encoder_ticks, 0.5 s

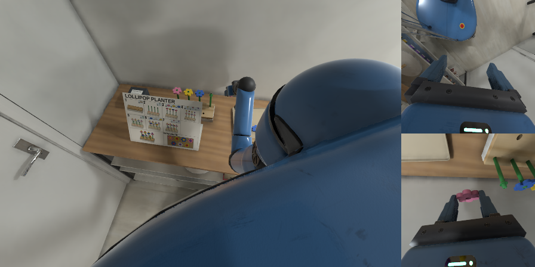R joints 42 13 104 10 -80 -14, 513 -552 205, 55 -27 -79, 44 90 0, 49. L joints -1 -52 143 0 -92 0, 138 215 113, 0 0 -100, 0 100 0, 94. Torso joints 755. Base. Camera 85 -39 864, 41 -29 -87, -58 -82 0
2522,2192,3232,2157,1133,1884,49,2042,1462,3677,2049,1005,2053,94,755,0,0,2048

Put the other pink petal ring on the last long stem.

2496,2215,3253,2158,1089,1889,40,2043,1462,3677,2049,1004,2052,94,755,0,0,2048
